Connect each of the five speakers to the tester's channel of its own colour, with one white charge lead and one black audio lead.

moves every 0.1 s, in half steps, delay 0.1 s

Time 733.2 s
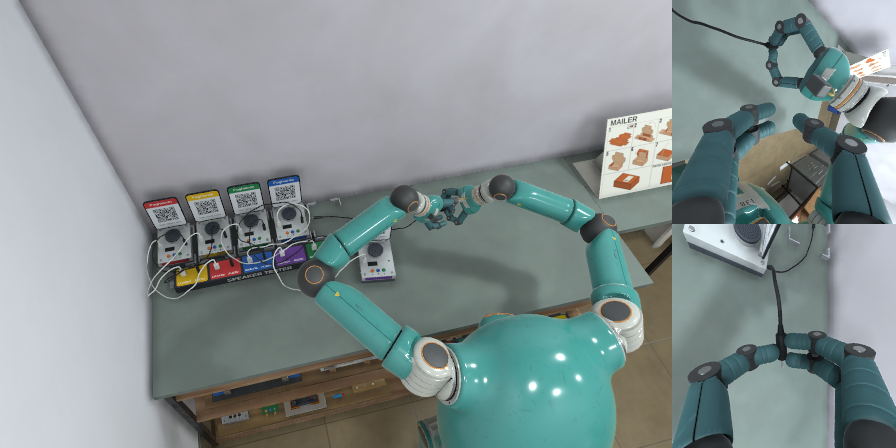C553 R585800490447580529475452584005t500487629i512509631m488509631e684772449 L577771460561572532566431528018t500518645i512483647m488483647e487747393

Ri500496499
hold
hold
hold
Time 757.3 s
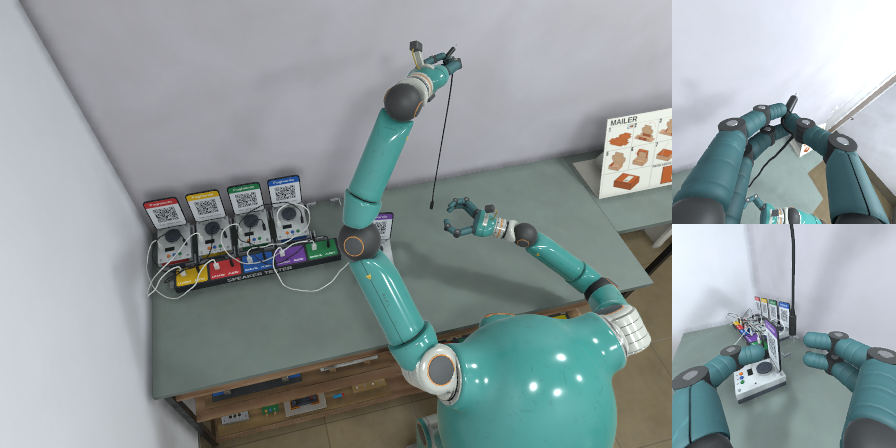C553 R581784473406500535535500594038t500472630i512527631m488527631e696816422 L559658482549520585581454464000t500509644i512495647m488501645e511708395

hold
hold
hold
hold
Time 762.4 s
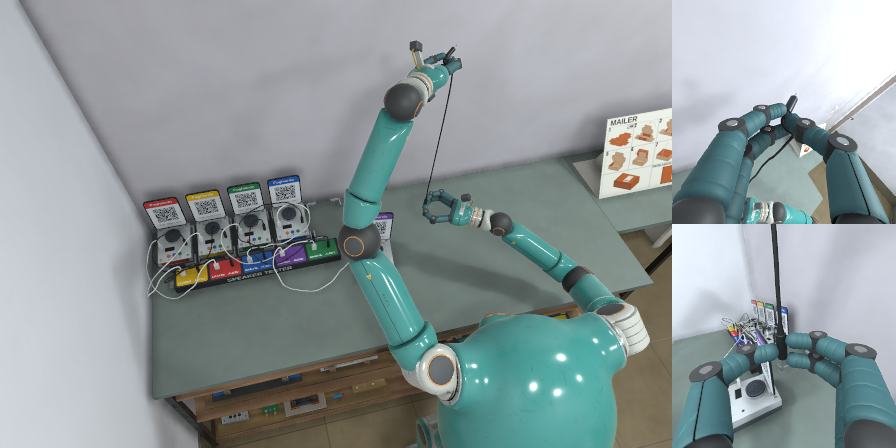C553 R566784483406499534534501594007t500486630i512510631m488510632e681814431 L559658482549520585581454464000t500509644i512495647m488501645e511708395

R500498500t500505497i500497498
R500482502
R500466502t500505498i500496499m500496498
R500474500
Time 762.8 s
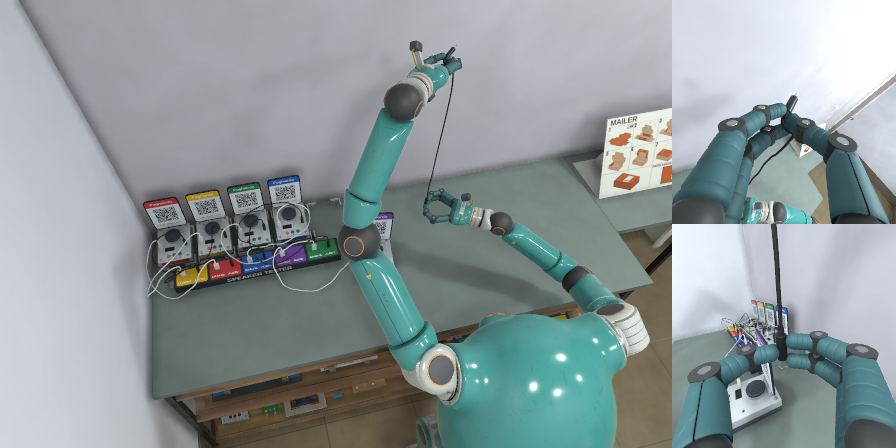C553 R566782484406499534534501594006t500487628i512510630m488509630e681813431 L559658482549520585581454464000t500509644i512495647m488501645e511708395

hold
R500498500
hold
hold
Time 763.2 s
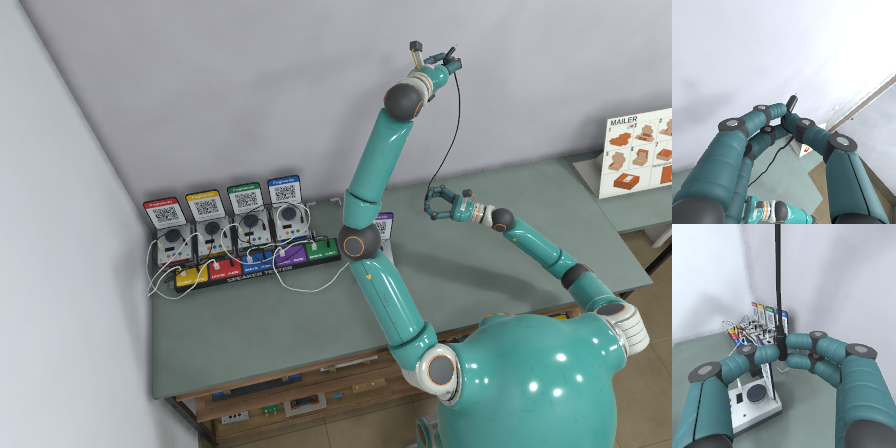C553 R566779484406499534534501594005t500487629i512509630m488509630e680812432 L559658482549520585581454464000t500509644i512495647m488501645e511708395

hold
hold
R490504490 L494526498e474514492
R480508480 L486554498
R474512474504500496500 L470578497498500504500
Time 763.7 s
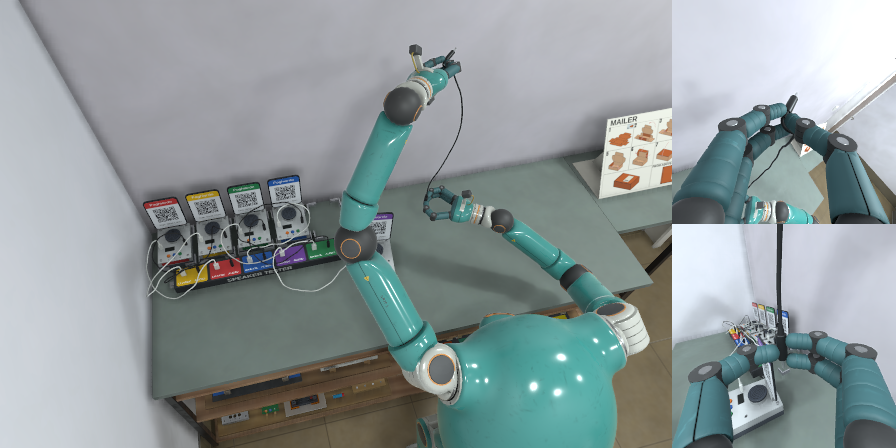C553 R564780482406499534534501594005t500487629i512509630m488509630e679813432 L558662482548520585582455464000t500509644i512495647m488501645e509709394

R473508471508500492500 L460584493496500510500
R474510474510500488500 L454590493492496520500
R476510474510500486500 L452588493487494528500t500492496i500510495m500503498
R478510474510500484500 L450588493485496532500t500490495i500512494m500505497
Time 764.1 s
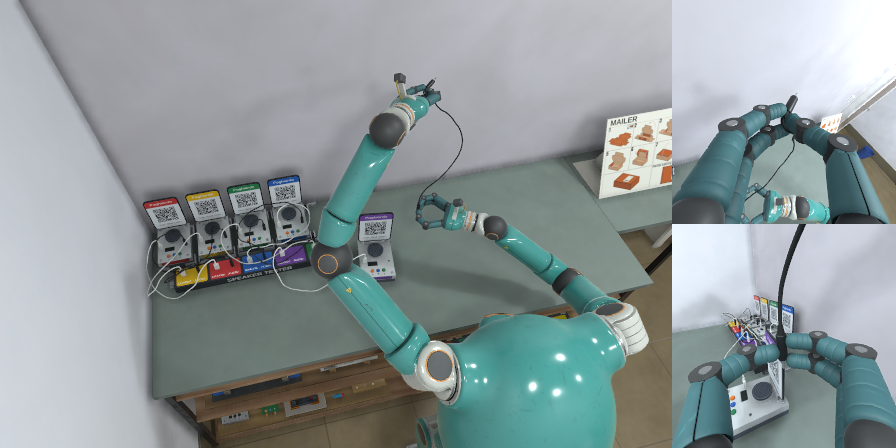C553 R558782476406503534534493594005t500487629i512509630m488509630e674816430 L549681480544529585587462468000t500509644i512495647m488501645e496719390

R476510476510498484500 L448588495483496534500t500493497i500509496m500503499
R474510476510498484500 L448586495483496534500
R476510474512498484500t500504499i500495497 L448584493483498534500t500492497i500510496m500503499
R476510474512498484500 L446586493483500534500t500493497i500509496m500502499
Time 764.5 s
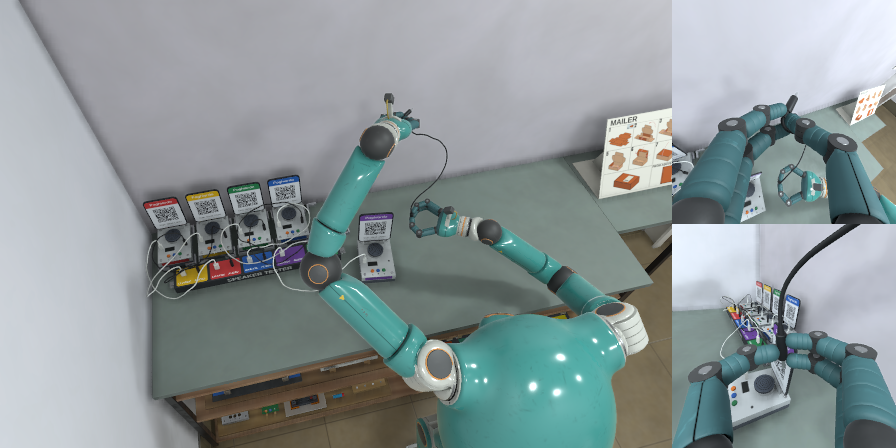C553 R553784471407512534532482593005t500487629i512509630m488509630e670815431 L538701479532548582595482474000t500509644i512495647m488502645e490723386

R476508476510498486500 L446586493481500532500
R474510476510496486500 L444586493481500532500t500492497m500503499
R476510476510496484500 L444584493481500532500i500510496e486510486
R476510474510496484500 L444584495479500530500e488508486
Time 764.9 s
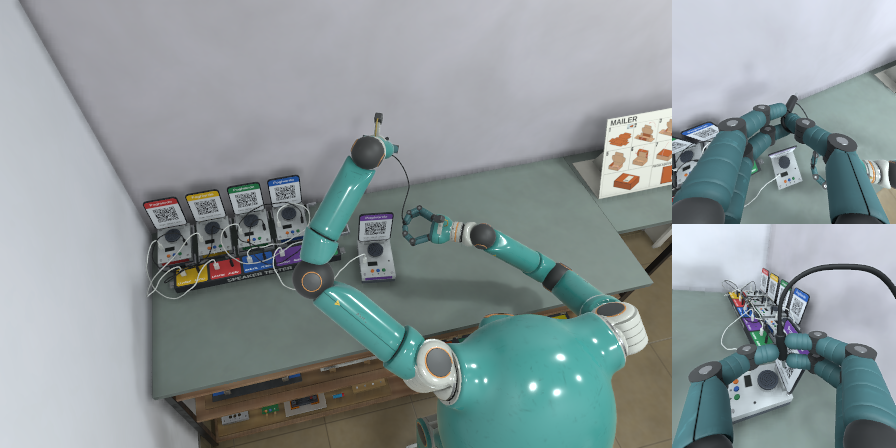C553 R548787465408519533527470592005t500487630i512509630m488509630e666814433 L525720477518564574597502475000t500509644i512495647m488501645e486727382

R476508474510496486500 L446582495479502530500
R476510474510496484500 L444584493477504530500
R476510476510496484500 L444586493477504530500
R474510476512496484500 L444584495477504530500
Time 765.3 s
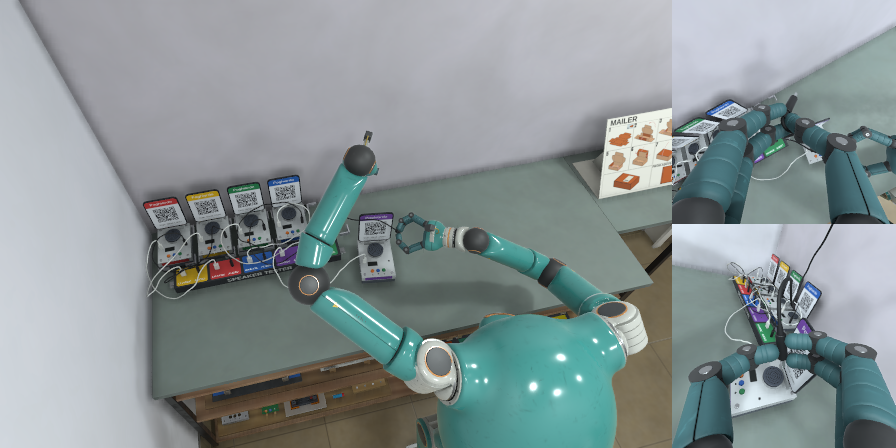C553 R543789459410528532520460590005t500487630i512509630m488509630e661810435 L513739476503578563594520471000t500509645i512495647m488502645e484729380

R474510474510494484500 L444584495475504528500
R476508474510494486500 L444584495476504526500
R476510476510494486500 L444584495476504526500
R476510476510494484500 L444584495476506526500
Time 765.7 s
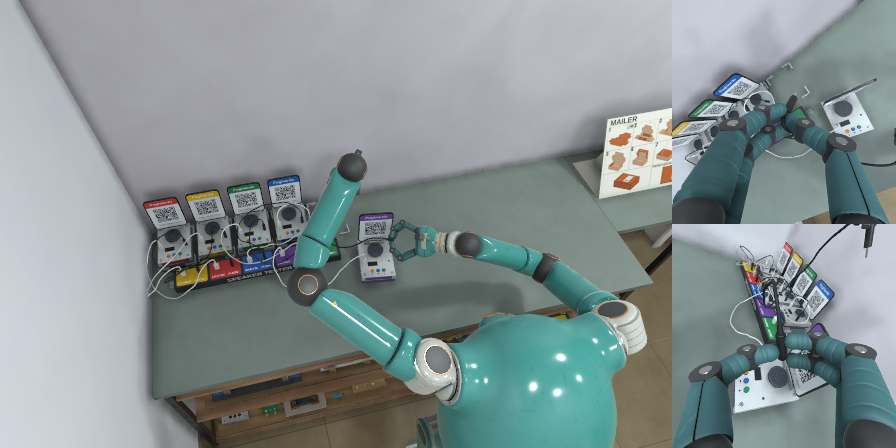C553 R537791453412535532512451586005t500487630i512509630m488509630e655806437 L500758474488587548587533463000t500509645i512495647m488501645e483733381

R476510476510494486500 L444584493474506526500
R476510474510494486500 L444584493474506524500
R474510474508494484500e466484501 L444586495472506521500
R474510476508494484500 L444586495472506521500
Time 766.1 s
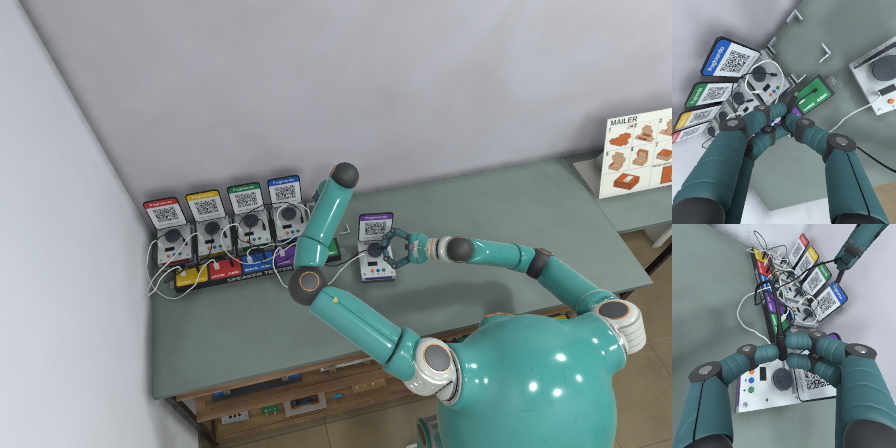C553 R531794447415543530500443582005t500487630i512509630m488509630e647801439 L485780472471592528577539450000t500509645i512495647m488501645e483740385

R476510476510492486500 L446586495472506521500
R476510476510492486500 L446584495472506519500e513524530
R476510474508492486500 L446586495470506519500e517526532
R475510472508492486500 L446588495474506518500
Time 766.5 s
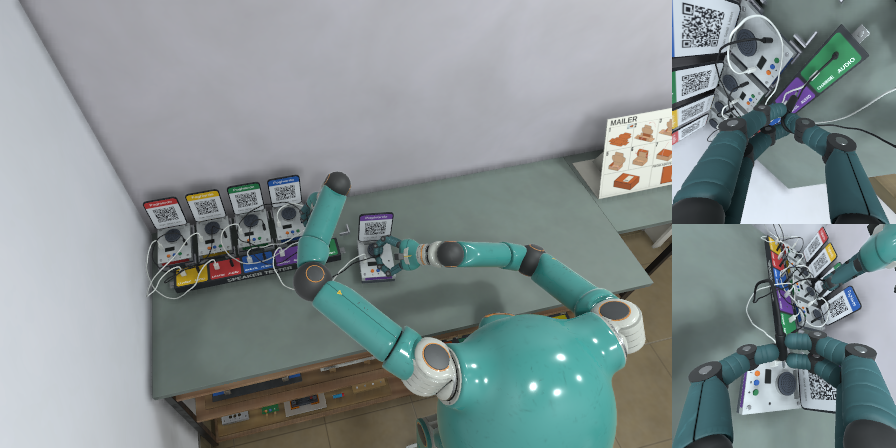C553 R526796442418549529491438578005t500487630i512509630m488509630e642798439 L474796471460591512570538439000t500509645i512495647m488501645e485744390

R474512474508492486500 L450588495478506512500t500491496i500511495m500504498
R476508476 L462570495488502506500t500492496
R482506482 L478552498
R492504490500500500500 L490526498
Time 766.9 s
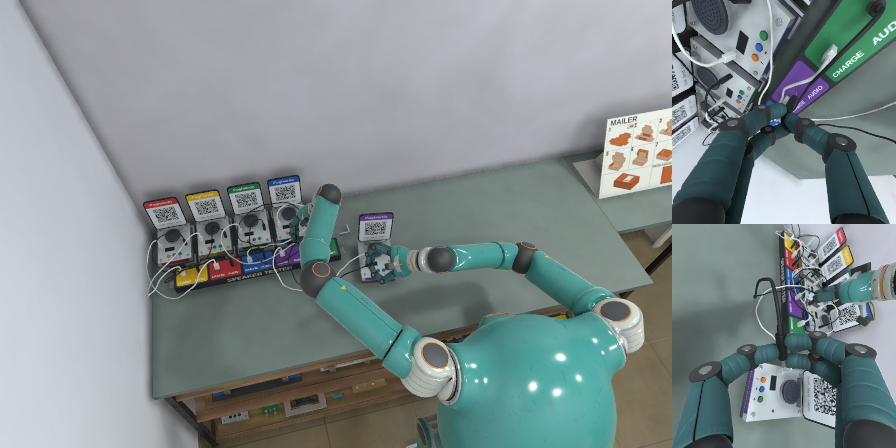C553 R521799437421554528483436575005t500487630i512509630m488509630e635794439 L464814470454589500565534432000t500509645i512495647m488502645e488752395

hold
hold
R500500500 L500500502
hold
L500498500
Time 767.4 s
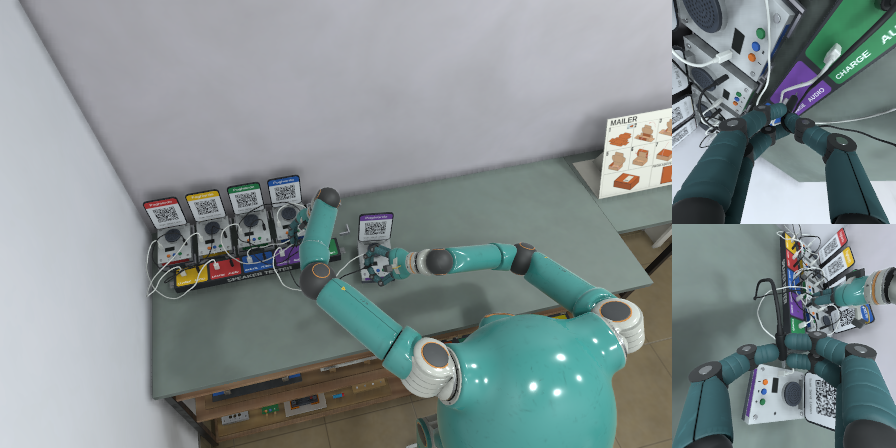C553 R520799436421554528483436575005t500487630i512509630m488509630e634794438 L464816469454589501565535433000t500509645i512495647m488502645e487753395

L502492498502500500500
L504490496
L502504496502500500500
L500522498
